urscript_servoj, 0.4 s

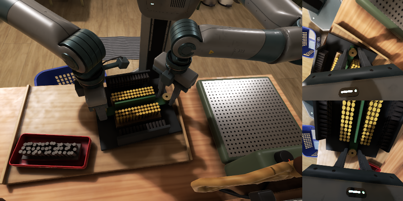R joints 101 40 -101 101 -83 84 131, 613 -214 68, 0 0 -100, 94 34 0, 41. L joints 93 18 -89 105 93 -91 -132, 540 5 67, 0 0 -100, 63 78 0, 41. Torso joints 696. Base. Camera 886 -91 590, -53 7 -85, -3 99 10
servoj([1.7569, 0.6950, -1.7651, 1.7715, -1.4473, 1.4693, 2.2841]) # right
rq_move(173) # right
servoj([1.6170, 0.3148, -1.5550, 1.8384, 1.6189, -1.5875, -2.3012]) # left
rq_move(174) # left
set_torso([0.696])
set_base([0.000, 0.000, 0.0000])

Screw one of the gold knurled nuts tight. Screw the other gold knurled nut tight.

servoj([1.7360, 0.6982, -1.7312, 1.7789, -1.4674, 1.4932, 1.3030]) # right
servoj([1.6281, 0.3161, -1.5649, 1.8425, 1.6247, -1.5773, -1.3077]) # left
set_torso([0.694])
set_base([0.000, 0.000, 0.0001])
